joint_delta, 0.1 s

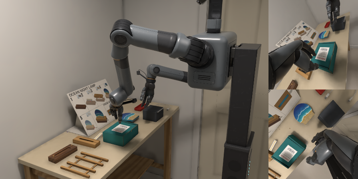R joints 11 32 -25 112 46 -93 124, 501 -131 190, 0 80 -60, 10 -60 -79, 60, tips 16 9 123, 27 85 125, 6 85 125, -13 40 66. L joints 103 51 -141 114 140 21 -27, 514 134 175, 5 -15 -99, -70 70 -14, 29, tips 17 -24 123, 26 -69 125, 6 -69 124, -13 -41 66. Torso joints 849. Base. Camera -249 1287 762, 48 -83 -29, -87 -49 -2

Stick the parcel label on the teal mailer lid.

R500500500499500500500501t500500500i500500500m500500500r500500500 L512548489526469484501507t500504500i500496500m500496500r500500499 B500500500
